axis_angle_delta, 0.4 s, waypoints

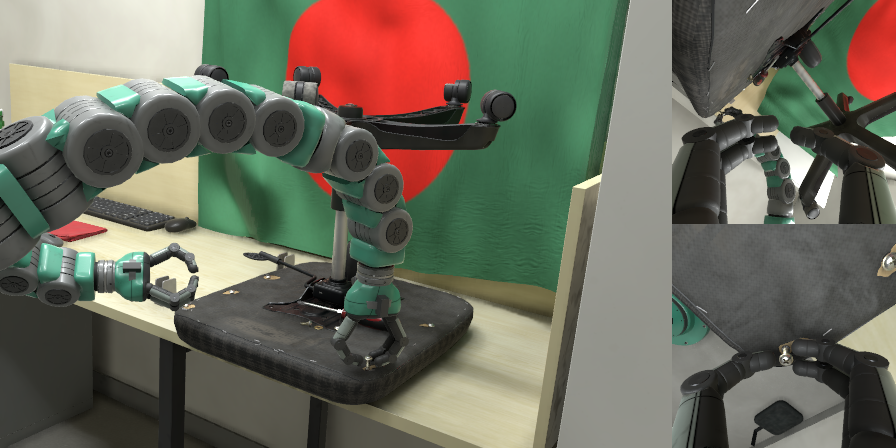R 651 -585 74, 0 0 -100, 69 -72 0, 15, tips 0 -17 129, 12 15 131, -12 16 131. L 681 -235 152, 58 -82 1, 58 42 70, 11, tips 0 15 130, 12 -13 131, -12 -14 131. Camera -406 -931 591, 90 36 -25, 39 -92 7

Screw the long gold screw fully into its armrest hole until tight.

right position: -0.2 -0.3 0.0; rotation: 0.00 0.00 1.00 54.6; gripper: 1.5; thumb: 0.0 0.0 -0.1; index: 0.0 0.0 0.0; middle: 0.0 0.0 0.0
left gripper: 1.1; thumb: 0.0 0.0 0.0; index: 0.0 0.0 0.0; middle: 0.0 0.0 0.0
